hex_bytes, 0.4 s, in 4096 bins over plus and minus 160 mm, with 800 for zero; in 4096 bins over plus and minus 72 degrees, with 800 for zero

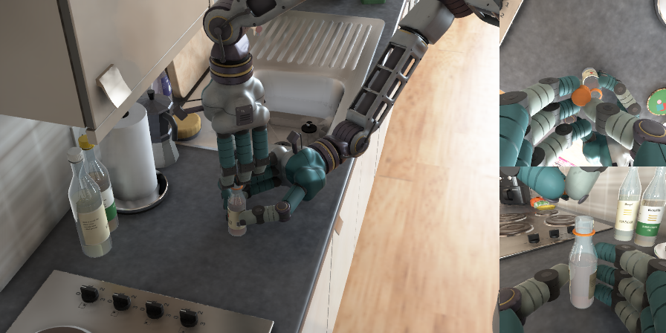R -53 964 1125, -80 13 -59, -59 0 81, 34, tips 0 -32 231, 37 28 234, 0 30 234, -37 29 234. L -55 836 1100, 0 100 -1, -33 1 94, 4, tips 0 15 230, 37 -17 235, 0 -17 233, -37 2 228. Camera 1028, -2 60 80, 100 3 0

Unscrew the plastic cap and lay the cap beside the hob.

85384D7B37EA801803E77800800800800800800800800800800800800A30558A2C7F67FD7FBFFF800800800800800800800800800800800800
